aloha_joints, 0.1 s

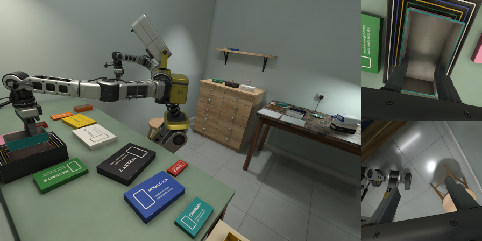R joints 110 70 -97 117 102 -98 27, 370 -300 163, 0 1 -100, 34 -94 -1, 78. L joints 95 44 -90 37 89 -95 37, 561 465 128, 0 0 -100, 69 -73 0, 45. Torso joints 336. Base. Camera 102 1136 526, -17 -89 -41, -98 14 11
[1.661, 0.760, -1.568, 0.649, 1.556, -1.663, 0.648, 0.41, 1.917, 1.230, -1.684, 2.045, 1.777, -1.705, 0.472, 0.71, 0.336, 0.000, 0.000, 0.000]

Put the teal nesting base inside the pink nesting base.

[1.603, 0.780, -1.557, 0.685, 1.553, -1.613, 0.668, 0.45, 1.917, 1.231, -1.684, 2.045, 1.777, -1.705, 0.471, 0.71, 0.336, 0.000, 0.000, 0.000]
